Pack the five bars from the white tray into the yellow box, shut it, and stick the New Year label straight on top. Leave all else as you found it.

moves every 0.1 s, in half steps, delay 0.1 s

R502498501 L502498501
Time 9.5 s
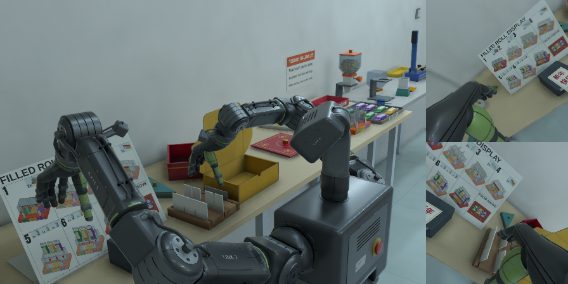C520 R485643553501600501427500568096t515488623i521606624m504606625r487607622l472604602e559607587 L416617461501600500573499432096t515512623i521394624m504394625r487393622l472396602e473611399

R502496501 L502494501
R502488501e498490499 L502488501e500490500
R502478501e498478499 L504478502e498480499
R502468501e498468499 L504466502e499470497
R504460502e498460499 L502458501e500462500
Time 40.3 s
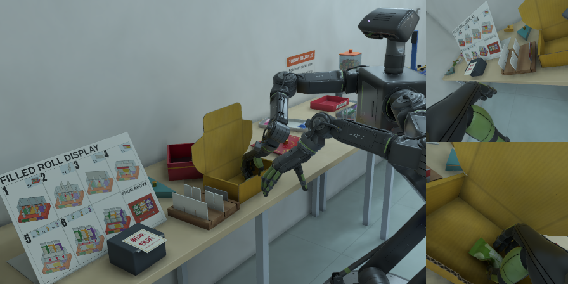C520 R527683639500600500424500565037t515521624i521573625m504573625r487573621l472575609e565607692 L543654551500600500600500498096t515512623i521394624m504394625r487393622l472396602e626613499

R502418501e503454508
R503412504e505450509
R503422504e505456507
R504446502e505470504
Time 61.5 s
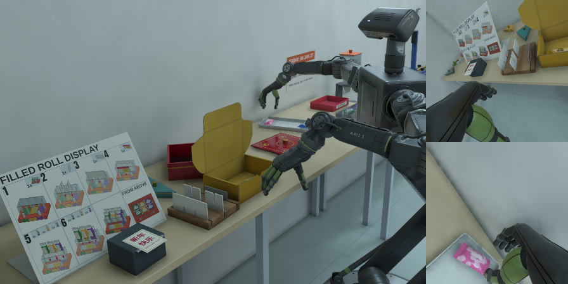C520 R567668824500600499405500532047t515516625i521578626m504578625r488578622l473580609e642609765 L543653551500600500600500498096t515512623i521394624m504394625r487393622l472396602e626613499

hold
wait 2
R501496498
R502498496
R500512487500504500500
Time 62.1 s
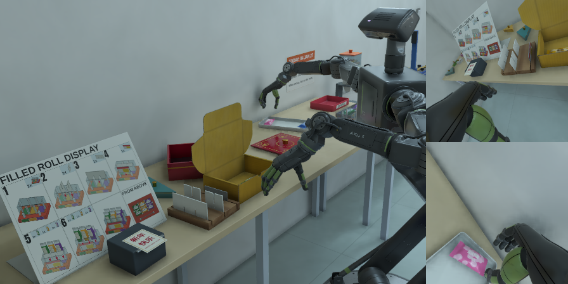C520 R567668825500600500405500531047t515516625i521578626m504578625r488578622l473580609e641609765 L543653551500600500600500498096t515512623i521394624m504394625r487393622l472396602e625613499

R499530475502508501500
R498548468501512503500
R496558462501514503500
R499554470501510503500
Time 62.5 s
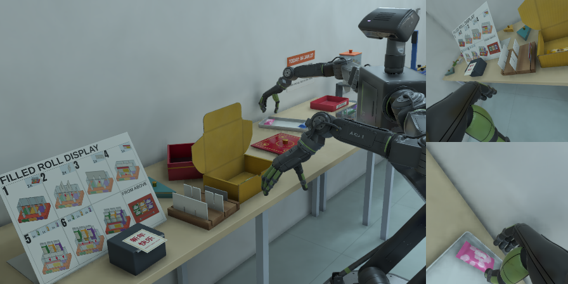C520 R567674821499600500407499536047t515516625i521578626m504578625r488578622l473580609e646610765 L543653551500600500600500498096t515512623i521394624m504394625r487393622l472396602e625613499

R503540484
R513522491500502500500
R521510488
R525504490
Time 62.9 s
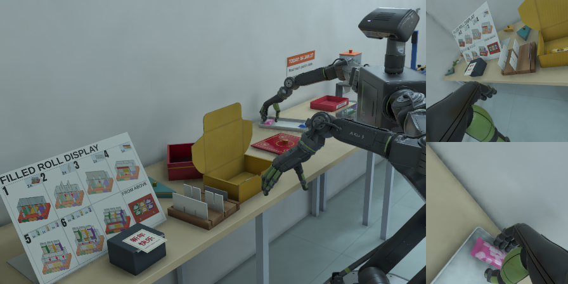C520 R568684816498600501409498541047t515516625i521578626m504578625r488578622l473580609e649611765 L543653551500600500600500498096t515512623i521394624m504394625r487393622l472396602e625613499

R520502492
R504504495
R493508501
R490508502
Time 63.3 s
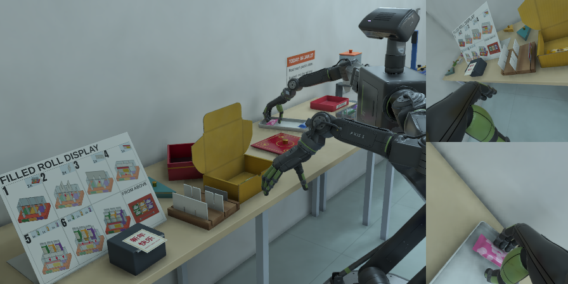C520 R571685815498600501409498541047t515516625i521578626m504578625r488578622l473580609e651611765 L543653551500600500600500498096t515512623i521394624m504394625r487393622l472396602e625613499

R492504503
hold
Rt500501500
hold
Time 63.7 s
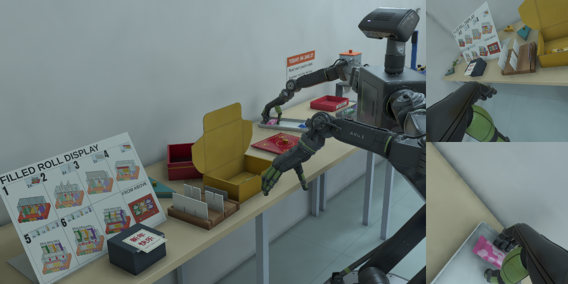C520 R569686816498600501409498541048t515515625i521578626m504578625r488578622l473580609e649611765 L543653551500600500600500498096t515512623i521394624m504394625r487393622l472396602e625613499

hold
Rt500501499
hold
R500500496
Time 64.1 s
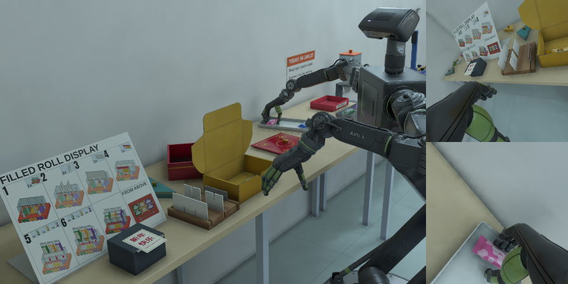C520 R569686816498600501409498541047t515516624i521578626m504578625r488578622l473580609e649611765 L543653551500600500600500498096t515512623i521394624m504394625r487393622l472396602e625613499

R499500493
Rt500499501
hold
Rt501499501
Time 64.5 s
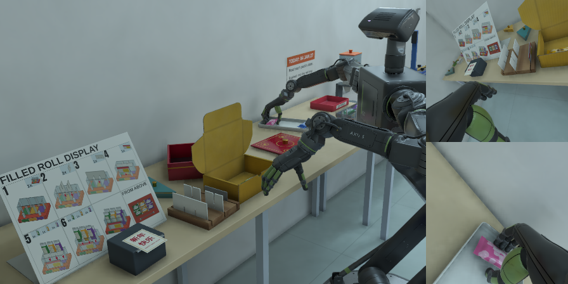C520 R569687815498600501409498541046t514516624i521578626m504578625r488578622l473580609e649611765 L543653551500600500600500498096t515512623i521394624m504394625r487393622l472396602e625613499

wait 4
Rt502498500
hold
hold
hold
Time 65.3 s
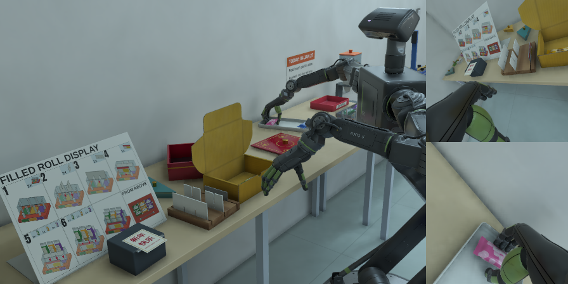C520 R569686815498600500409498541047t515516624i521578626m504578625r488578622l473580609e649611765 L543653551500600500600500498096t515512623i521394624m504394625r487393622l472396602e625613499

Rt501498500
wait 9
Rt500499500
hold
hold
hold
hold
Ri500492500m500492501r499491500l499489500
Rt501508500i501494501m499494502r499492501l499488500
Rt502516500i501494501m499493501r499492501l499488500
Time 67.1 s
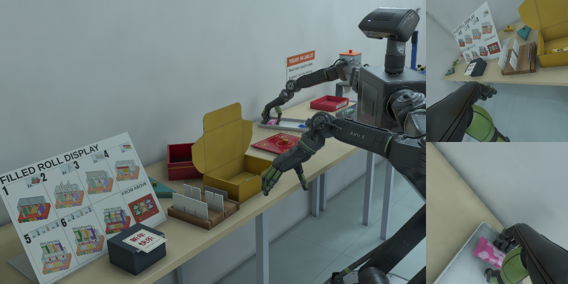C520 R569686815498600500409498541044t515516624i521574626m504574626r487574622l472574610e649611765 L543653551500600500600500498096t515512623i521394624m504394625r487393622l472396602e625613499

Ri500494500m500492500r500492500l501491500
Ri499492500m500492500r501491499
Rt500506500i499491499m500492500r501491499
Rt500506500i499491499m500492500
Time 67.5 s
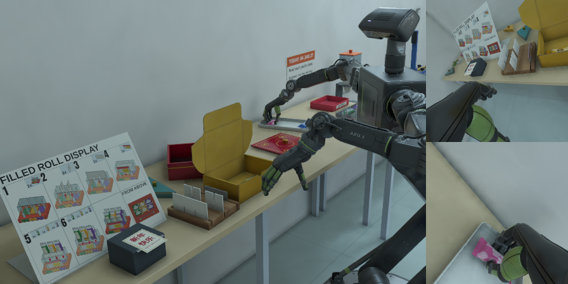C520 R569686815498600501409498541023t517529625i521567627m504566627r487564622l472563610e649611765 L543653551500600500600500498096t515512623i521394624m504394625r487393622l472396602e625613499

Rt501507499i500494499m501492499
Rm501495499
Rm500498500
hold
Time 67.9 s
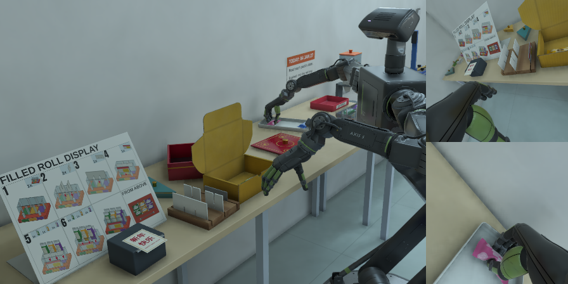C520 R569686815498600501409498541012t518533624i521561626m504559626r488560622l473563610e649611765 L543653551500600500600500498096t515512623i521394624m504394625r487393622l472396602e625613499

hold
hold
hold
hold
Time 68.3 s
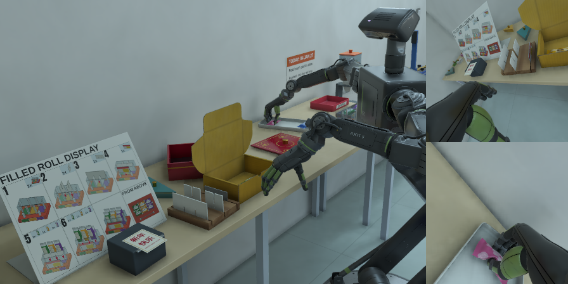C520 R569686815498600501409498541011t518534624i521561626m504558626r488560622l473563610e649611765 L543653551500600500600500498096t515512623i521394624m504394625r487393622l472396602e625613499

R503490499
R503476499
R500452500m500499500e520508496
R501434498
R501428498
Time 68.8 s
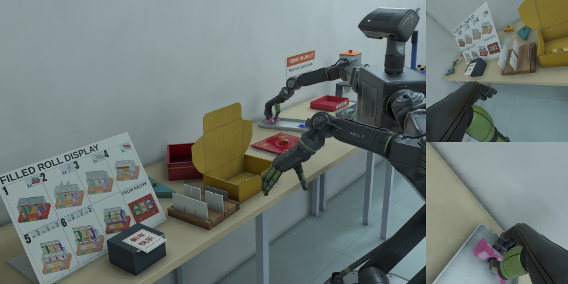C520 R569680815498600501409498541011t518534624i521561626m504559627r488560622l473563610e653612765 L543653551500600500600500498096t515512623i521394624m504394625r487393622l472396602e625613499

R501434498
R501450498
R501470498
R501486498
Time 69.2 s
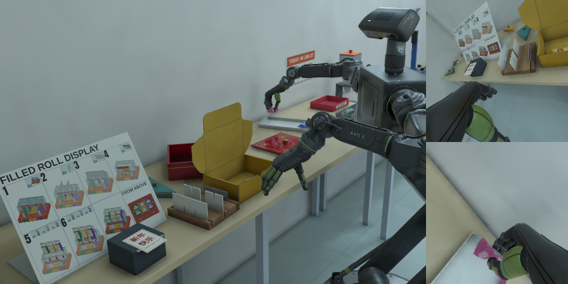C520 R569669815498600501409498541011t518534624i521561626m504559627r488560622l473563610e655612765 L543653551500600500600500498096t515512623i521394624m504394625r487393622l472396602e625613499

hold
hold
hold
R496494485
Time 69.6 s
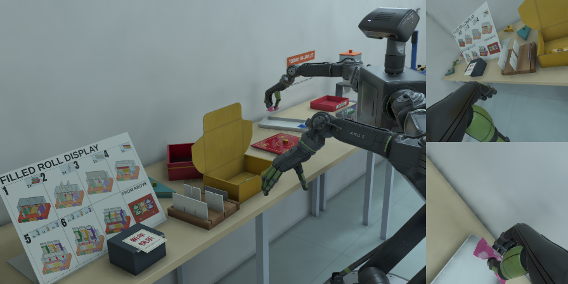C520 R569667815498600501409498541011t518534624i521561626m504559627r488560622l473563610e655612765 L543653551500600500600500498096t515512623i521394624m504394625r487393622l472396602e625613499

R492492465500502500500
R488488437500506500500
R486484409500506500500
R482480385500508500500e527502495
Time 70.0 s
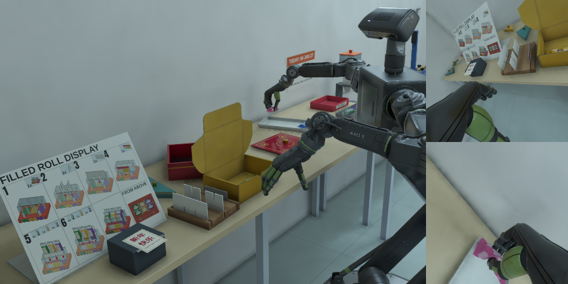C520 R567666806498600501410498543011t518534624i521561626m504558627r488560622l473563610e658612764 L543653551500600500600500498096t515512623i521394624m504394625r487393622l472396602e625613499

R479480372501510498500e515506496
R478478367498510499500
R476478366498508499500
R476482366498508499500
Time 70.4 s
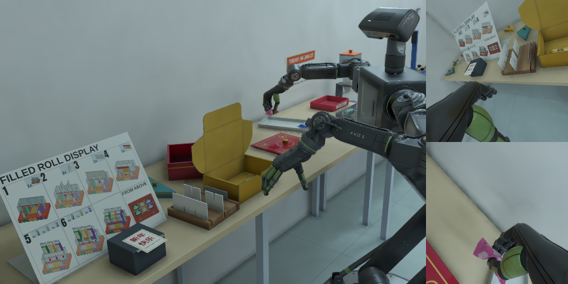C520 R563662779498600501413498549010t518534624i521561626m504558627r488560622l473563610e662613763 L543653551500600500600500498096t515512623i521394624m504394625r487393622l472396602e625613499

R476480366498510499500
R476480366496510498500
R477480364496510498500
R477480364498510499500
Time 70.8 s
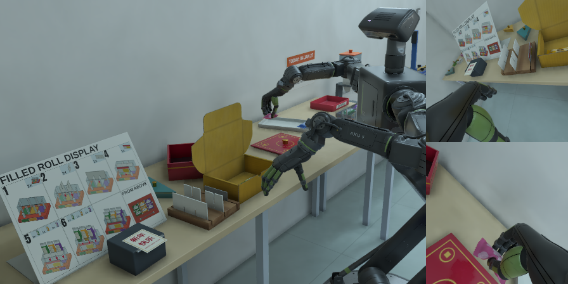C520 R558658750499600501416499555010t518534624i521561626m504558627r488560622l473563610e652610765 L543653551500600500600500498096t515512623i521394624m504394625r487393622l472396602e625613499

R480482366498508499500
R485484366498508499500e379472484 Le501500498
R489488366498508499500e372464471
R496492365
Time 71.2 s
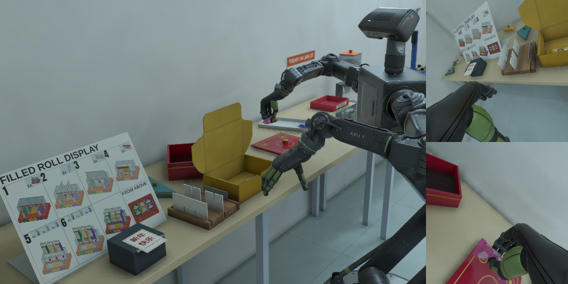C520 R554654721499600500420499560010t518534624i521561626m504558627r488560622l473563610e630605764 L543653551500600500600500498096t515512623i521394624m504394625r487393622l472396602e625613499

R505496365499504497500
R510498365
R507500366498502499500
R495500367499502502500e380462389
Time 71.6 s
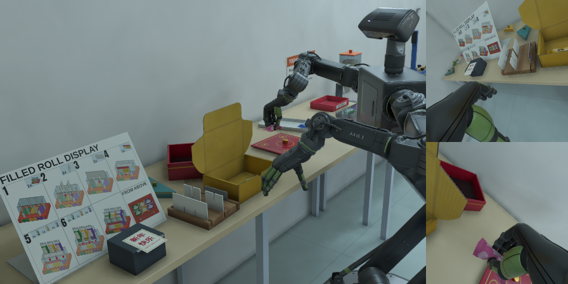C520 R554654689500600501422500562010t518534624i521561626m504558627r488560622l473563610e594599747 L543654551500600500600500498096t515512623i521394624m504394625r487393622l472396602e625613499

R479500372e398440375
R455500385501502503500e419454374
R436502394503502504500e434482384
R422502400502502505500e446502387
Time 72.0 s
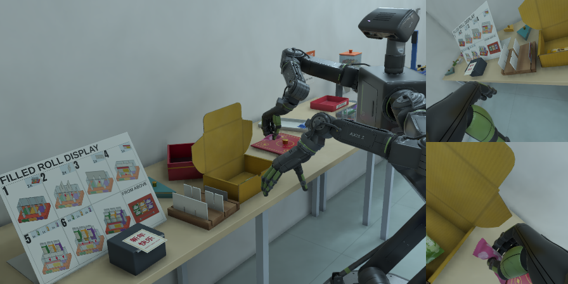C520 R545655664498600503423497564010t518534624i521561626m504558627r488560622l473563610e575590720 L543654551500600500600500498096t515512623i521394624m504394625r487393622l472396602e626613499

R415504406504502506500e456510392
R420504417504502506500e468512400
R433502432502500505500e479508414
R454500453e488506441
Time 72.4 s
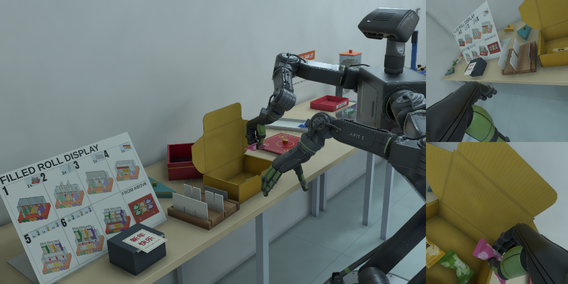C520 R529656647495600505424493565010t518534624i521561626m504558627r488560622l473563610e569592703 L543654551500600500600500498096t515512623i521394624m504394625r487393622l472396602e625613499

R473498474501500503500e494508466
R488498492
hold
hold
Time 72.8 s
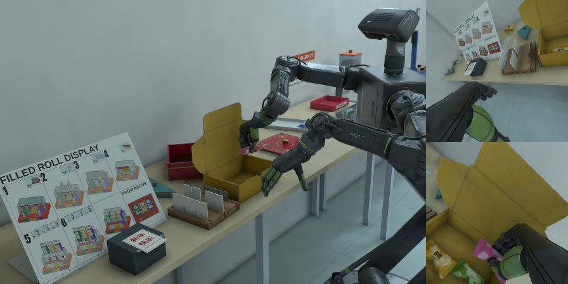C520 R524656641494600506425491565010t518534624i521561626m504558627r488560622l473563610e567593694 L543654551500600500600500498096t515512623i521394624m504394625r487393622l472396602e625613499

hold
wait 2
R503498504
R505498504
R505498504
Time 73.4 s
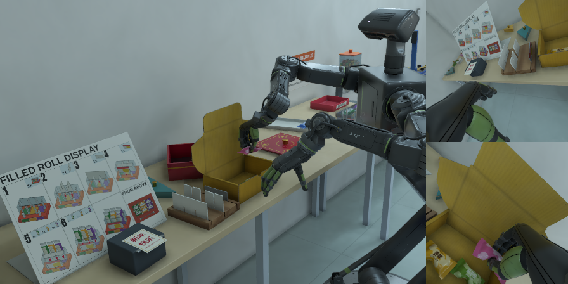C520 R524656642494600506424491565010t518534624i521561626m504558627r488560622l473563610e567593694 L543654551500600500600500498096t515512623i521394624m504394625r487393622l472396602e625613499

hold
hold
R497512505
R493530510
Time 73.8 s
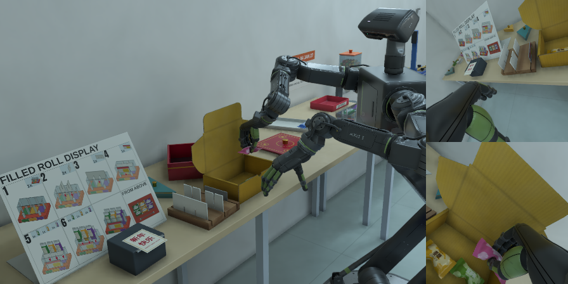C520 R524656642494600506424491565010t518534624i521561626m504558627r488560622l473563610e567593695 L543654551500600500600500498096t515512623i521394624m504394625r487393622l472396602e625613499

R486556515
R481578520
R482588518499500502500e495548497
R489584513e496544494
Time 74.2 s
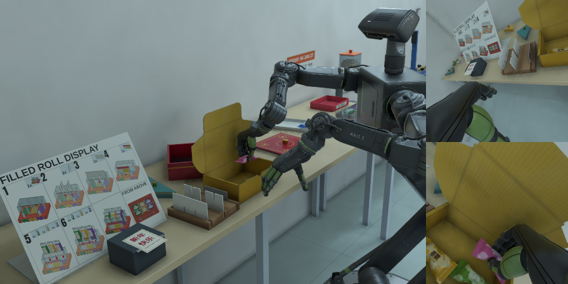C520 R521668645494600506424491565010t518534624i521561626m504558627r488560622l473563610e566600695 L543654551500600500600500498096t515512623i521394624m504394625r487393622l472396602e625613499

R497566505e497540492
R502548501e498528490
R502528501
R502514501
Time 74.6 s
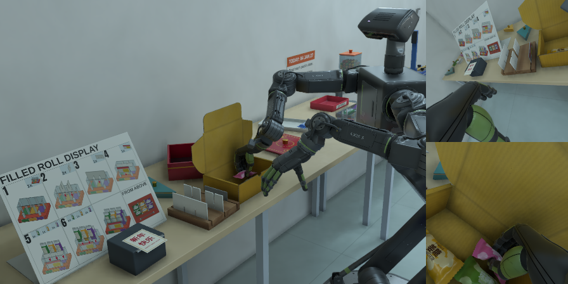C520 R519684646493600506424491565010t518534624i521561626m504558627r488560622l473563610e565609694 L543654551500600500600500498096t515512623i521394624m504394625r487393622l472396602e626613499

hold
hold
hold
hold
hold
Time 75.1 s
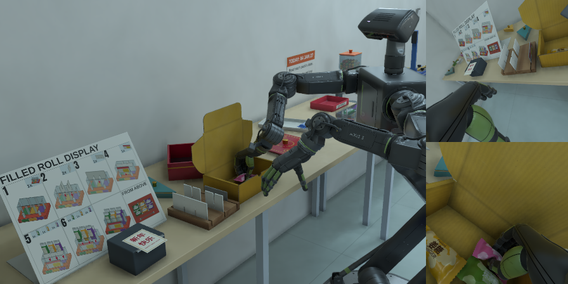C520 R519685646493600506424491565010t518534624i521561626m504558627r488560622l473563610e565609694 L543654551500600500600500498096t515512623i521394624m504394625r487393622l472396602e625613499

Rt497490500i500508499m500511498r500509500l500508500
Rt496483500i500515499m501514498r500512500l500512500
Rt496483499m501514497r500512500l500511500
Rt499493500i500506500m500508499
Rm500504500
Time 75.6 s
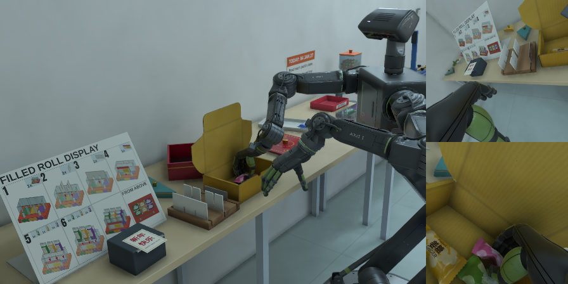C520 R519685646493600506424491565036t515521624i521573625m504571625r488570622l473573610e565609694 L543654551500600500600500498096t515512623i521394624m504394625r487393622l472396602e625613499

Rt501502501
Ri500499500m500501501
hold
R502494501
